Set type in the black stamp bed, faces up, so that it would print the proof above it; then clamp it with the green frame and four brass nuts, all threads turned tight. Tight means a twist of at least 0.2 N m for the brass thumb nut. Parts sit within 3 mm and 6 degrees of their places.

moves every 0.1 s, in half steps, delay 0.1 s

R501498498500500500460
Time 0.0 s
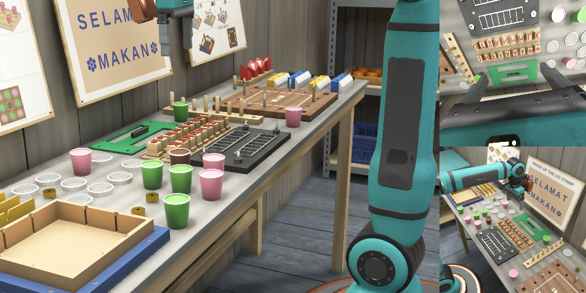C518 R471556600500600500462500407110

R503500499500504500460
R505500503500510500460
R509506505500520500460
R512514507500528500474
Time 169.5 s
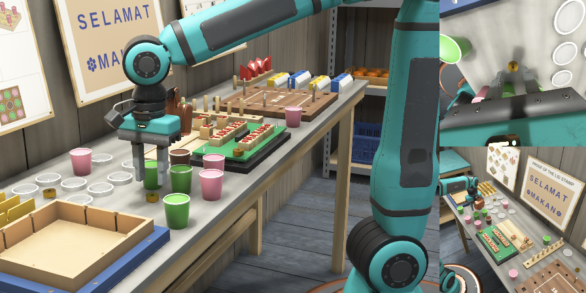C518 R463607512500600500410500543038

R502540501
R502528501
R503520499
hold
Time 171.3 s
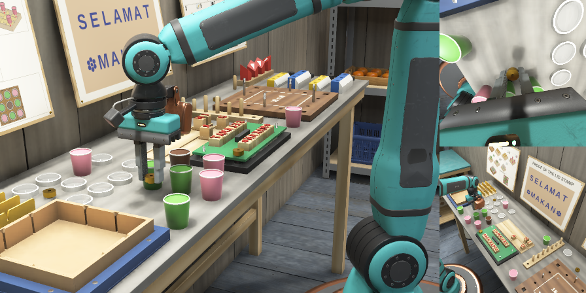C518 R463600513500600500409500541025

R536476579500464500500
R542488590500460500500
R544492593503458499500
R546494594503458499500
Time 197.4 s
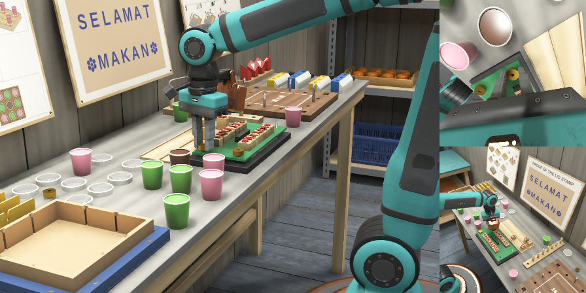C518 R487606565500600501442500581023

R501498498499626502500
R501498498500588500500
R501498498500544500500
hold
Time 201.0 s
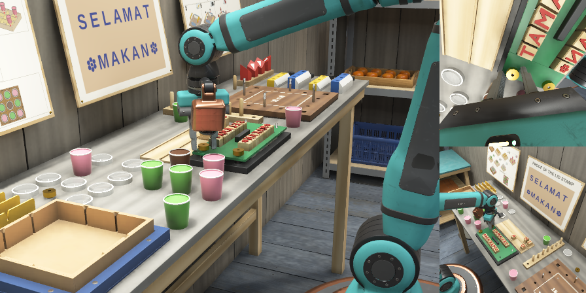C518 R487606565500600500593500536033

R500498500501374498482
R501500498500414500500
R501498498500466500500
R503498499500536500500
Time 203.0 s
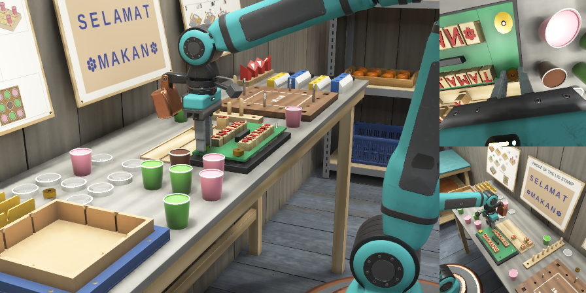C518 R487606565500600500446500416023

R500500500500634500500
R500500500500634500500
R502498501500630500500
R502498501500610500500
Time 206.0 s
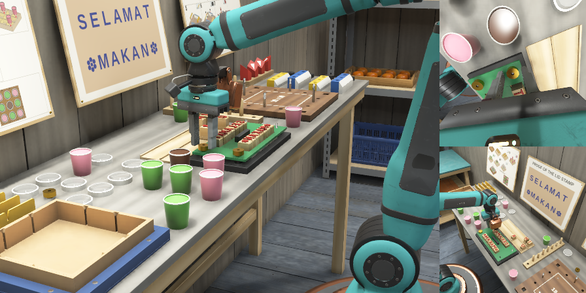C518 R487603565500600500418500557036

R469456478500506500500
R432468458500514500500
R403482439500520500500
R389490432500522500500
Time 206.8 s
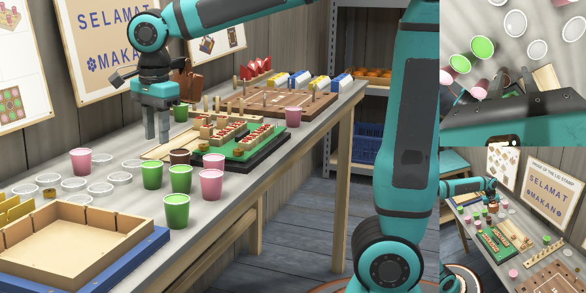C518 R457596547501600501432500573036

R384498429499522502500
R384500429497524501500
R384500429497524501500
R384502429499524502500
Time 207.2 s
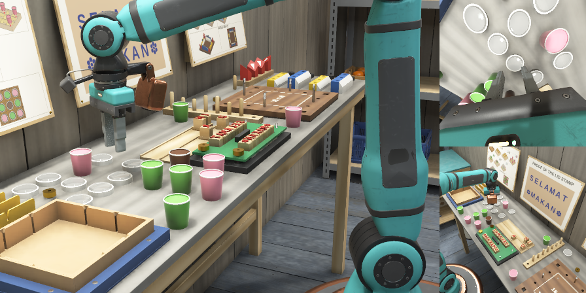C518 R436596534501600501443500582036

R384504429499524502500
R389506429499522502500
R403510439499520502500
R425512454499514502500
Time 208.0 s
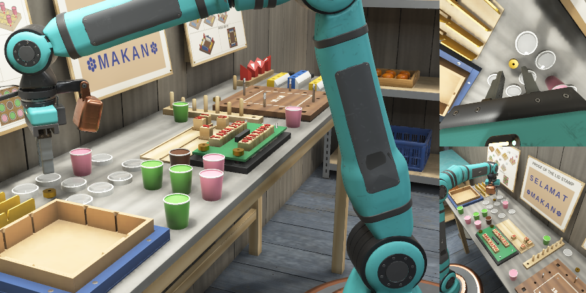C518 R411601518500600501458500591036

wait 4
R503496502
hold
hold
hold
R503510502500502500500
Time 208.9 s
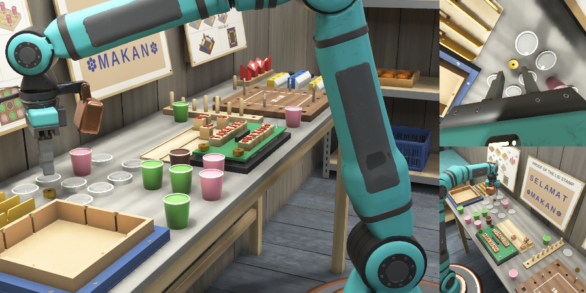C518 R411601519500600501458500591036

R503522504
R504540505
R504548505
R503548502
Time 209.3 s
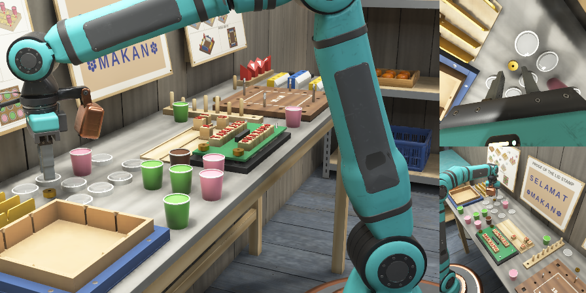C518 R411606519500600501458500591036

R502540501
R502530501
R503520502
hold
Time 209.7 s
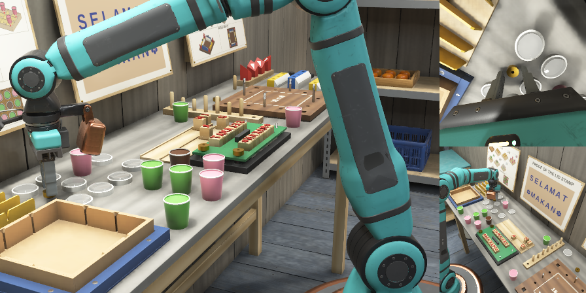C518 R411613519500600501458500591036

R502502501
hold
R502498501499500502479
hold
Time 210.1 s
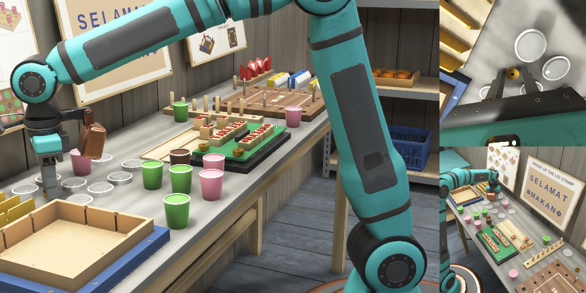C518 R411614519500600501458500591036

hold
hold
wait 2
R502482501
R502462501
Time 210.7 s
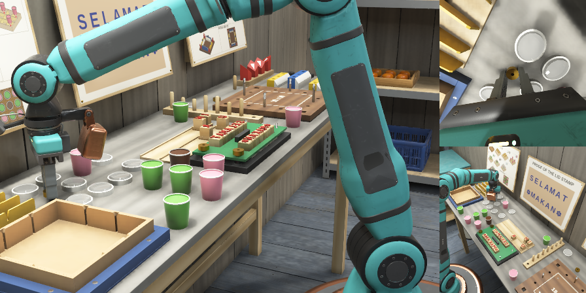C518 R411614519500600500458500591024

R502426501
R506404506
R530416528500494500500
R558448555500488500500
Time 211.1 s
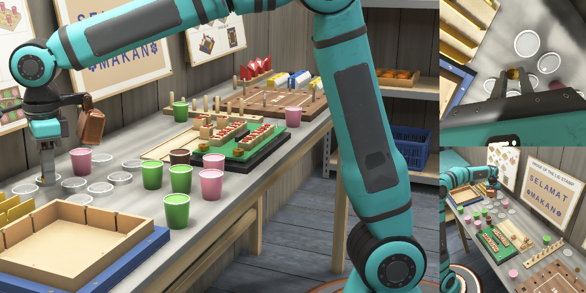C518 R411602520499600500458500591024

R583476578500484500500
R591488587500482500500
R594492591501482498500
R595494592501482498500
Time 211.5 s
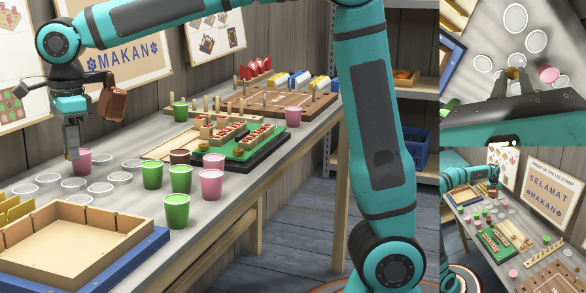C518 R425598533499600500449500586024

R595494592501482498500
R597494593501480498500
R595494592503480499500
R595496592503480499500
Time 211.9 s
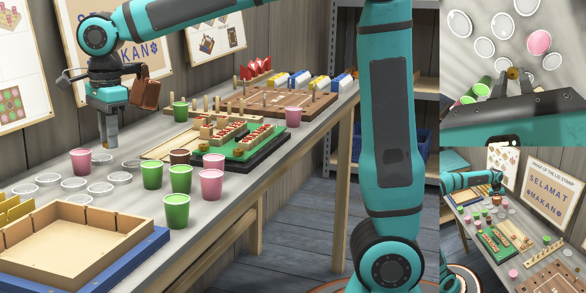C518 R441597549500600499440501580024

R595496592502480501500
R595496592500482500500
R595496592501482498500
R595498592501482498500
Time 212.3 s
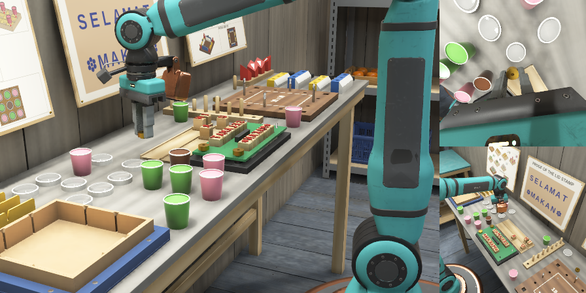C518 R458597565499600499431500572024

R595498592503480499500
R595498592503480499500
R595498592503480499500
R594498594503480499500
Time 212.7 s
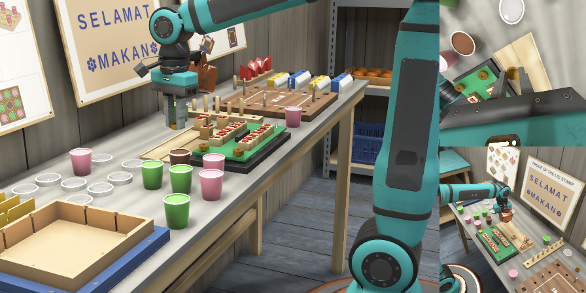C518 R474597581499600499423500563024

R595498592503480499500
R595500592503482499500
R595498592501482498500
R595500592501482498500
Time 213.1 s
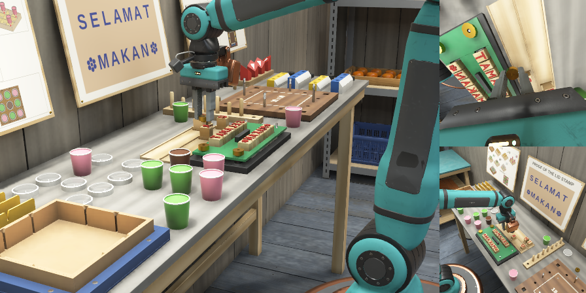C518 R490597597499600499416500554024

R594502594501480498500
R592504590503480499500
R580504579503484499500
R564506561504488497500
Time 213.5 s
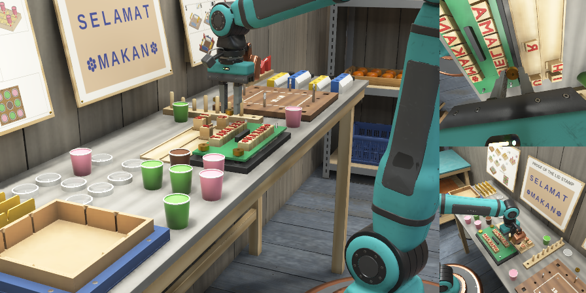C518 R506598613499600499410500543024

R539512538
R520516518501496498500
R506512506
hold
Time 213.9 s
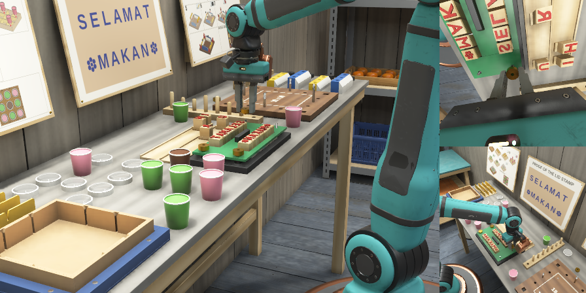C518 R513600620500600500408500540024

R501500498
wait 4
R499498497
hold
hold
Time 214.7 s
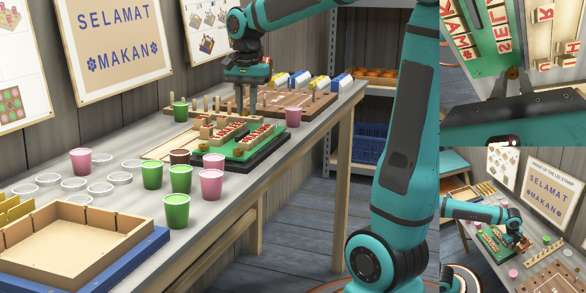C518 R513601620500600500408500539024

hold
R501498498500456500500
R501498498500412500500
R501498498502380501500
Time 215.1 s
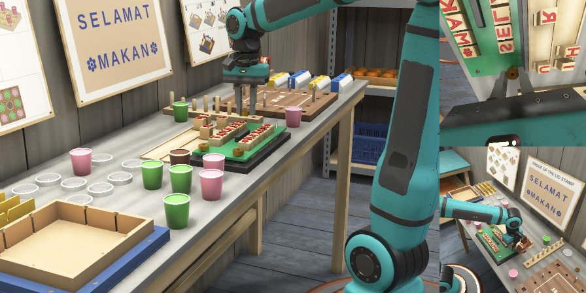C518 R513601620500600499402500518024

R501498498502372501500
R502498497502370501500
R501498498500370500500
R501498498500370500500
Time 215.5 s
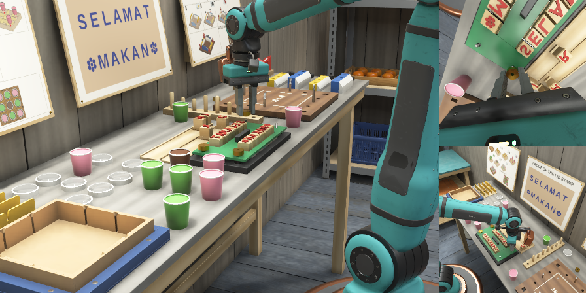C518 R513601619500600500418500443024

R501498498500370500500
R501498498500370500500
R503496499500370500500
R503498499498370499500
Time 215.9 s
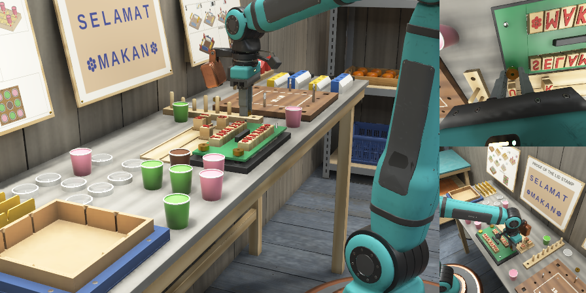C518 R513601619500600500484500401024

R501498498498374499500
R499506497500398500500
R497512496500426500500
R499518497500446500500
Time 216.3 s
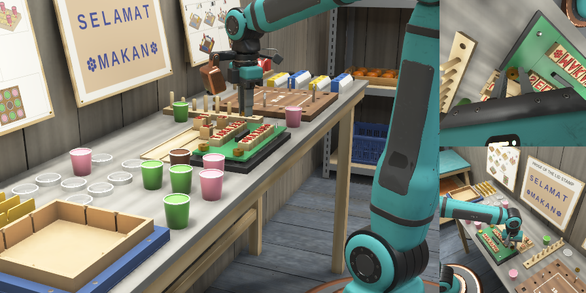C518 R513602619500600500547500412024

R501518498500456500500
R501514498500470500500
R501510498
R501506498
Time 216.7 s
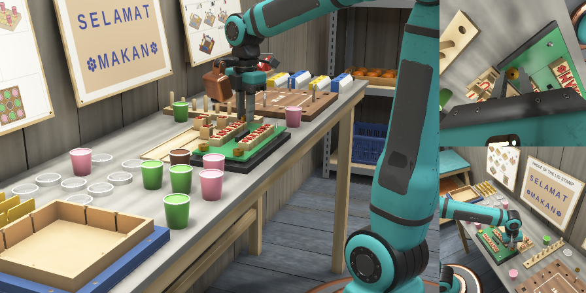C518 R512605619500600500564500423024

hold
hold
R501500498500544500500
R501500498500590500500
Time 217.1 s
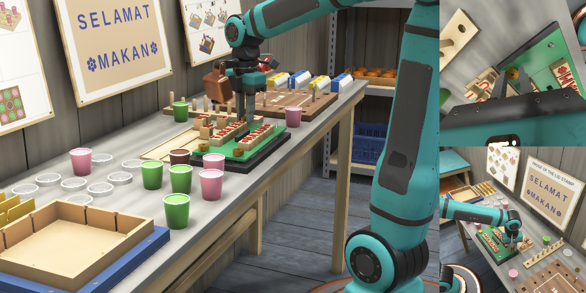C518 R512605619500600500560500420024

R500500500500624500500
R502500501500632500500
R502500501500634500500
R503500499500634500500
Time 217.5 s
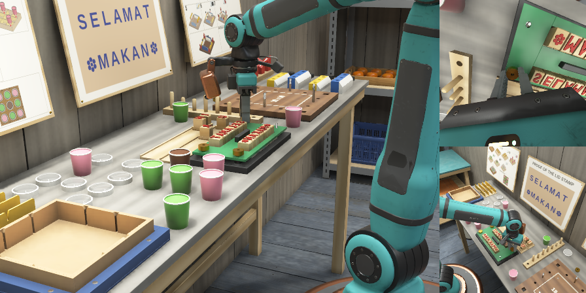C518 R512605620500600499488500401023

R503500499502634501500
R503500499502634501500
R503500499500634500500
R504500497500634500500
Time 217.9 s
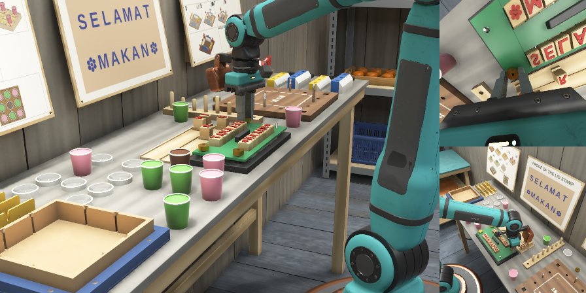C518 R512605620500600500420500441023

R504500497500634500500
R504500497500634500500
R504500497500634500500
R504500497500634500500
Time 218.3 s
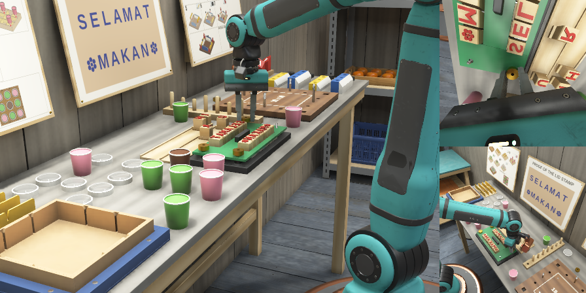C518 R513606620500600500402500517023

R502500497500634500500
R502500497500634500500
R502500497500634500500
R502500497500634500500
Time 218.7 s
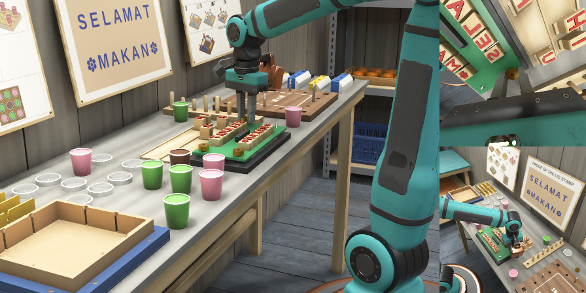C518 R513606620500600500445500583023

R500500496500634500500
R500500496500634500500
R500500496499634502500
R500500496499628502500
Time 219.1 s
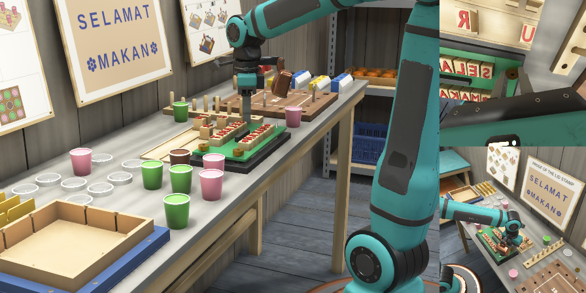C518 R513606619500600500523500597023

R499500497499590502500
R499500497500546500500
hold
R501500498500504500490
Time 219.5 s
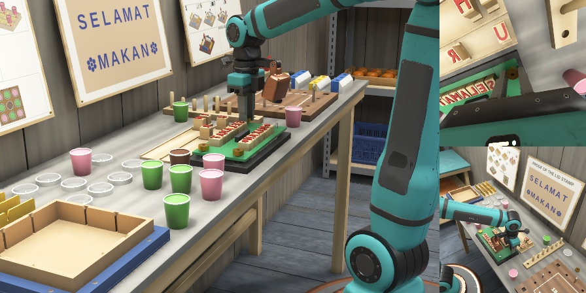C518 R513606619500600500558500581023

hold
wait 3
R501498498500498500510
R500498500500488500500
R500498500500450500500
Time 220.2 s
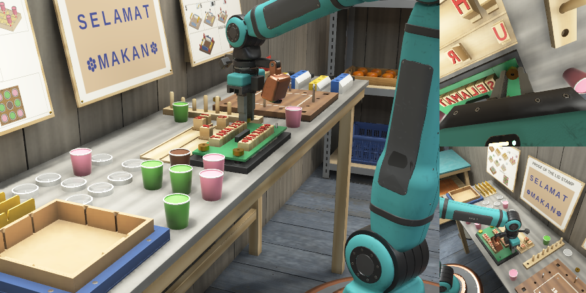C518 R513606619500600500558500581033

R500498500499408502500
R501498498499380502500
R501498498500370500500
R501498498502366501500
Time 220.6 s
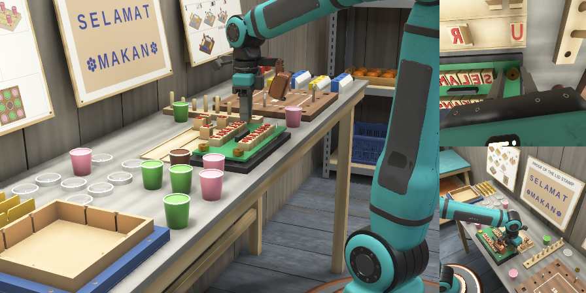C518 R513606619500600499507501600033

R501498498502366501500
R501496498500366500500
R501496498500366500500
R501498498500366500500
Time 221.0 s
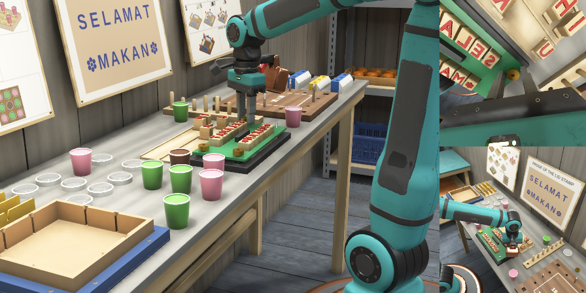C518 R513606619500600499432500573033

R501498498502366501500
R501498498502366501500
R501498498502366501500
R501498498500366500500
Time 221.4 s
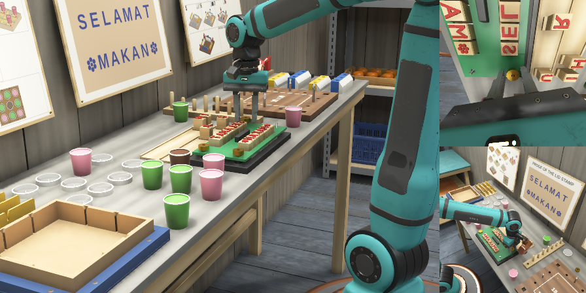C518 R513606619500600500400500500033

R503498499500368500500
R503498499500368500500
R501498498500366500500
R501498498500366500500
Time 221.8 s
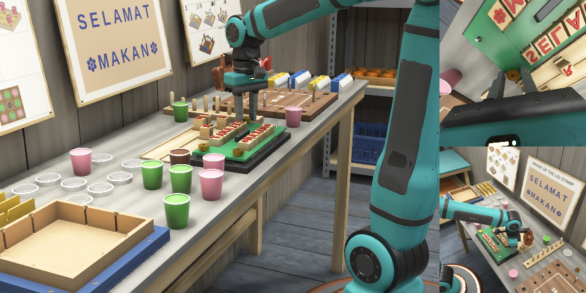C518 R513606619500600500431500427033

R501498498500366500500
R501498498499366502500
R501498498499366502500
R501498498500366500500
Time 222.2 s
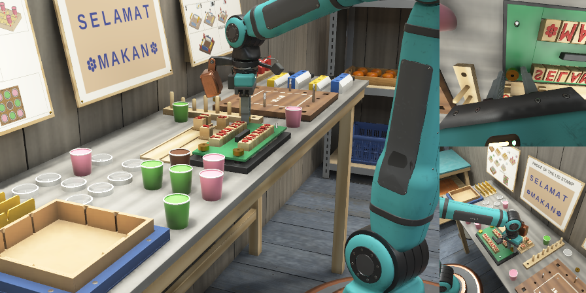C518 R513606619500600500507500400033

R503498499500366500500
R501496498500366500500
R500496500500366500500
R500498500500368500500
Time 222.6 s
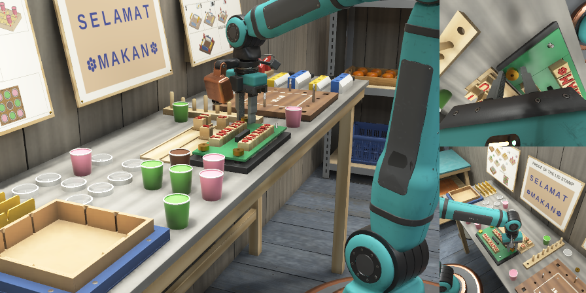C518 R513606619500600500578500437033

R500498500501368498500
R501498498501366498500
R501498498501374498482
R501498498500414500500
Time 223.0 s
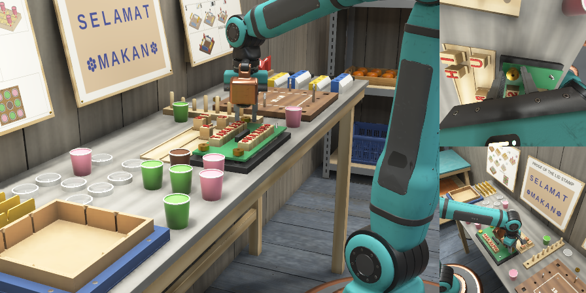C518 R513606619500600500599500513032

R501498498500466500500
R501498498500536500500
R501498498500588500500
R501498498500622500500
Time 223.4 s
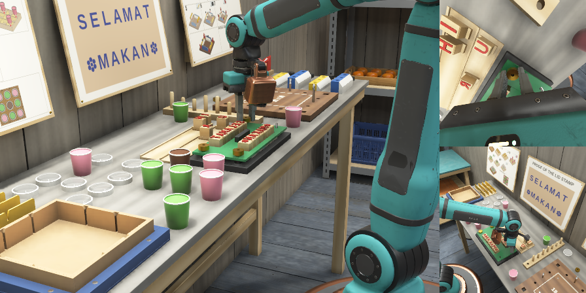C518 R513606619500600500597500525023

R501498498500632500500
R501498498499634502500
R501498498499634502500
R501498498500632500500
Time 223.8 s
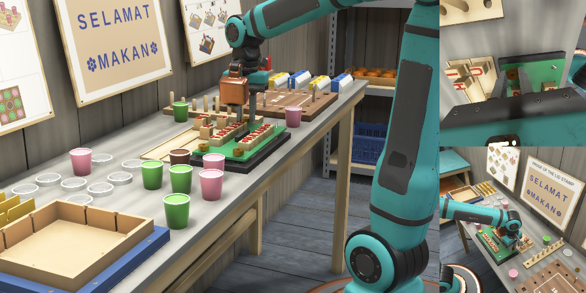C518 R513606619500600500586500449023

R501498498500634500500
R501498498502634501500
R501498498502634501500
R501498498502634501500
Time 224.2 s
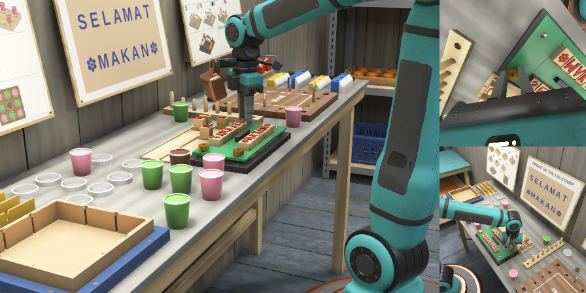C518 R513606619500600500521500402023

R501498498500634500500
R501498498500634500500
R501498498502634501500
R502498497502634501500
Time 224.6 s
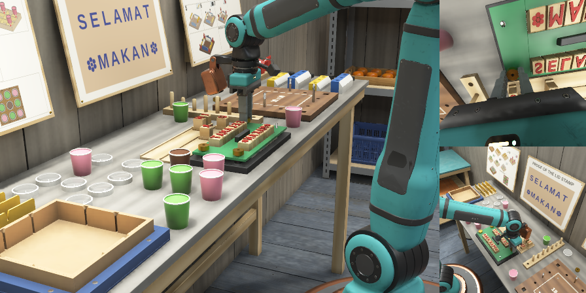C518 R513606620500600499443500418023

R502498497500634500500
R502498497500634500500
R502498497500634500500
R502498497500632500500
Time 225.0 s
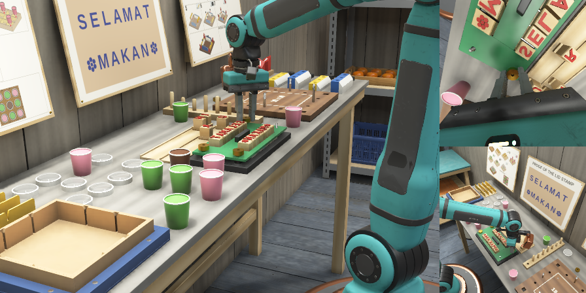C518 R513606620500600500401500486023

R502498497500632500500
R501498498498634499500
R501498498500634500500
R501498498500634500500
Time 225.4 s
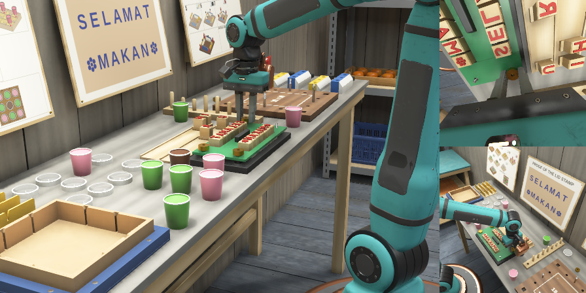C518 R513606620500600500422500563023

R501498498500634500500
R501498498499634502500
R501498498499634502500
R501498498499634502500
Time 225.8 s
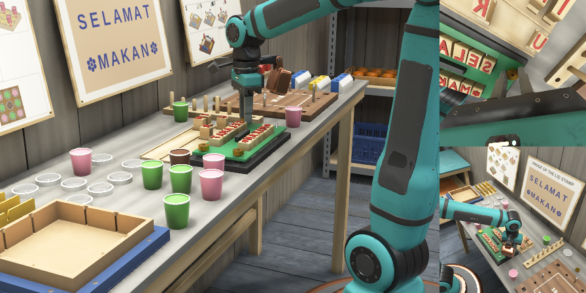C518 R513606620500600500493500600023

R501498498500626500500
R501498498500588500500
hold
R501498498500514500500
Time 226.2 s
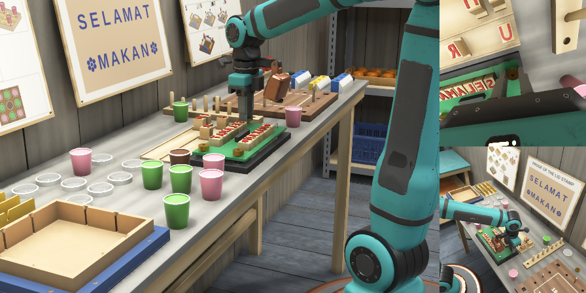C518 R513606619500600500556500583023

hold
hold
hold
R501498498499498502510
R501498498499488502500
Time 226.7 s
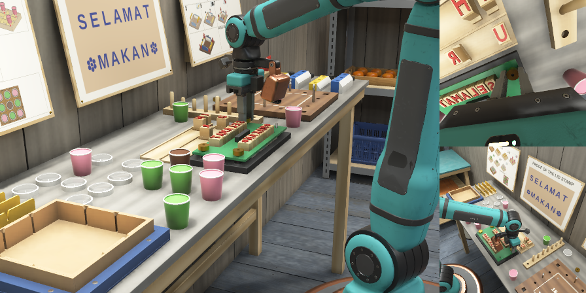C518 R513606619500600500558500581023

R501498498500450500500
R501498498500408500500
R501498498500380500500
R501498498500370500500
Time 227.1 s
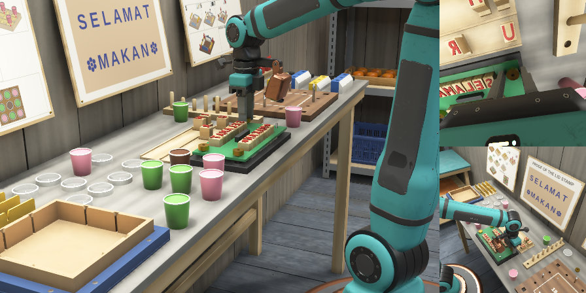C518 R513606619500600500527500596033

R501498498502366501500
R501498498502366501500
R501498498500366500500
R501498498500366500500
